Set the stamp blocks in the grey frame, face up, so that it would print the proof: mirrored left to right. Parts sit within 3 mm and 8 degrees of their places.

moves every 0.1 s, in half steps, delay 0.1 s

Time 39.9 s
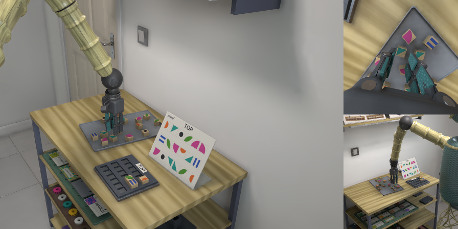C528 R444690567500600500421500561034e389529542

R502524500
R500520500
R498514500
hold
hold
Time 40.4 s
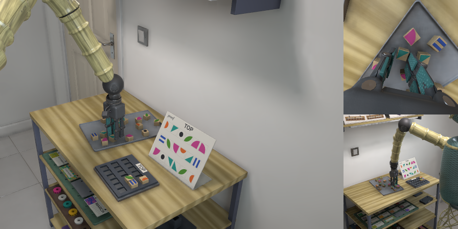C528 R445696567500600500421500561034e391533543

R500500500500500500481
hold
hold
hold
hold
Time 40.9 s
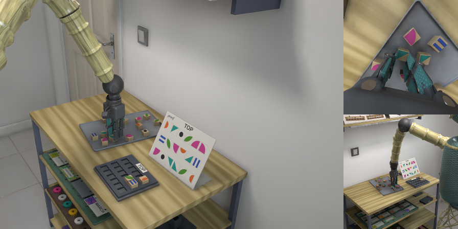C528 R445696567500600500421500561025e391533544

hold
R500490500
R500478498e496482492
R500464498e492472488
R502456494500498500500
R507454482500490500500
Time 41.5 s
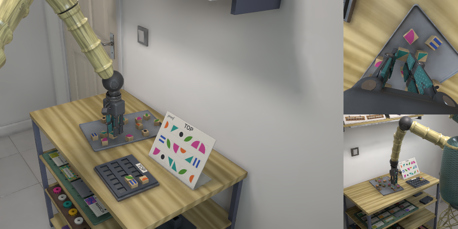C528 R445691566500600500421500561025e390530542

R517458465500480500500
R528470441500468500500e557450462
R537482423500458500500e588452453
R541492414500452500500e604458448
R543498410498450500500e610464442
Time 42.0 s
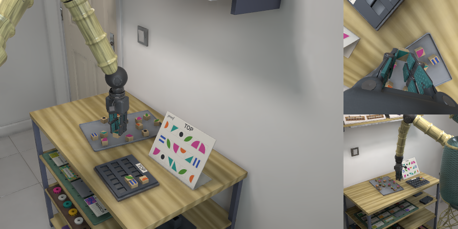C528 R452682552500600501407500536025e401517533

R543500410498450500500e610472438
R543500410498450498500e604476434
R543500408500450498500e594480436
R543500408500450500500e578486443
R541500408498450500500e566490445
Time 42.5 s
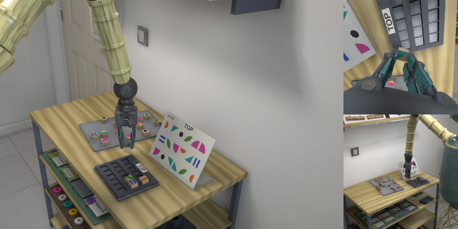C528 R463682527500600501401500489025e431509515

R539502412498452498500e564494446
R537504419498456498500e560498446
R533508431498462498500e552502454
R524512447500470500500e541508466
R517512465500480500500e533508477
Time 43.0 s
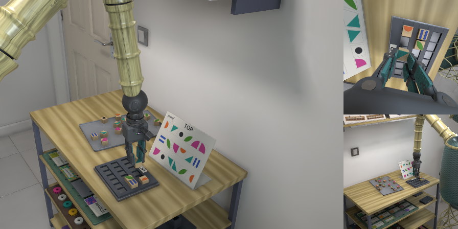C528 R473684505500600500414500450025e450508499

R509512480498488498500e524510487
R504510490e514508495
R500508498500498500500e508508500
hold
R500502500
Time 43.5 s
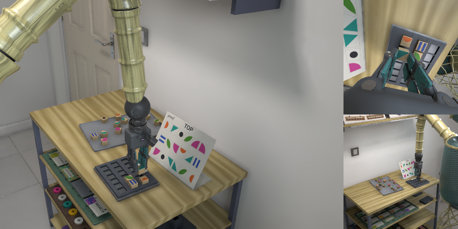C528 R475687501500600500418500443025e456510495

hold
hold
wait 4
R496506500
R496514500500502500500
R496520500
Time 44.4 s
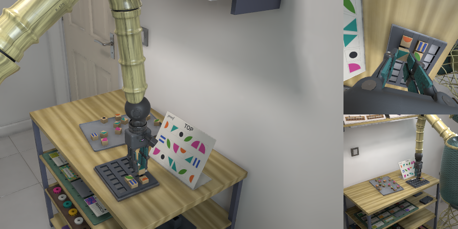C528 R475688501500600500418500443025e457511495

R498520500
R500518500
R500516500
R498514500
R498512500
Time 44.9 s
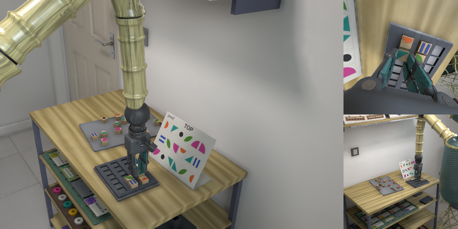C528 R475693501500600500417500444025e461516496

R498506502
hold
hold
R498502500500500500510
R498502500500500500505
